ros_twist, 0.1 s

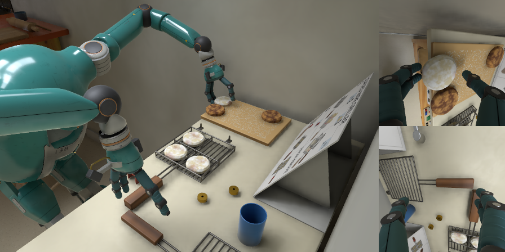R 551 -193 114, 27 -2 -96, -93 24 -27, 126, tips 0 -75 146, 12 74 147, -12 74 147. L 522 475 30, 47 -12 -88, 85 -22 48, 80, tips 0 49 146, 12 -47 147, -12 -48 147. Base. Camera 832 -554 608, -34 76 -56, 91 41 0

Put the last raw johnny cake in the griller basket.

right_twist: {linear: {x: 0.000, y: 0.000, z: 0.000}, angular: {x: 0.00, y: 0.00, z: 0.00}}
right_gripper: {position: 0.126}
right_thumb: {thumb_x: 0.000, thumb_y: 0.000, thumb_z: 0.000}
right_index: {index_x: 0.000, index_y: 0.000, index_z: 0.000}
right_middle: {middle_x: 0.000, middle_y: 0.000, middle_z: 0.000}
left_twist: {linear: {x: 0.019, y: -0.003, z: 0.012}, angular: {x: -0.07, y: -0.35, z: 0.00}}
left_gripper: {position: 0.080}
left_thumb: {thumb_x: 0.000, thumb_y: 0.000, thumb_z: 0.000}
left_index: {index_x: 0.000, index_y: 0.000, index_z: 0.000}
left_middle: {middle_x: 0.000, middle_y: 0.000, middle_z: 0.000}
cmd_vel: {linear: {x: 0.000, y: 0.000}, angular: {z: 0.00}}
